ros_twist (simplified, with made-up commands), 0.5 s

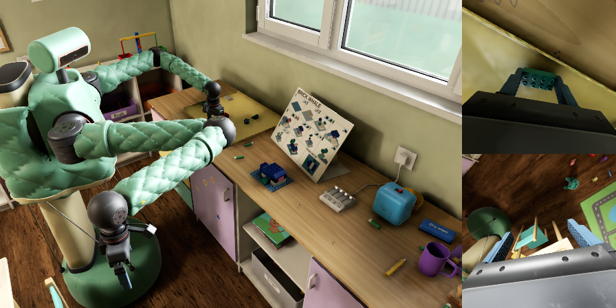R 259 -763 959, 0 0 -100, 0 -100 0, 110. L 690 225 761, 0 0 -100, -57 82 0, 62. Camera 420 -1374 1712, 18 79 -58, 97 -24 -3

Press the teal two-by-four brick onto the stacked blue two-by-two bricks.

right_twist: {linear: {x: 0.000, y: -0.001, z: -0.001}, angular: {x: 0.00, y: 0.00, z: 0.00}}
right_gripper: {position: 0.110}
left_twist: {linear: {x: 0.049, y: -0.147, z: 0.103}, angular: {x: -0.01, y: 0.01, z: 0.53}}
left_gripper: {position: 0.053}
